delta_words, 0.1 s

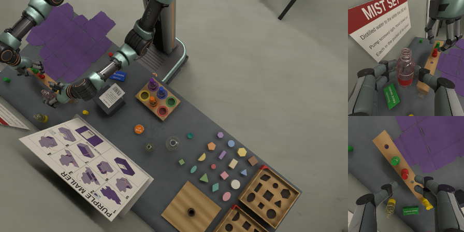R -667 1140 407, 3 100 -1, 94 -3 34, 34, tips 0 -26 145, 12 25 146, -12 25 146. L -554 1082 276, -86 52 2, 18 25 95, 30, tips 0 23 144, 12 -25 146, -12 -24 146. Base. Camera 1303, 0 99 17, 100 0 0

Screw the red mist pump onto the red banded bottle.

R left 5 down 9 away 5 tipaway 1 ccw 7 tipleft 2 open 1t500500500i500501500m500501500 L right 0 close 15t500472487i500523492m500524492 B500500500
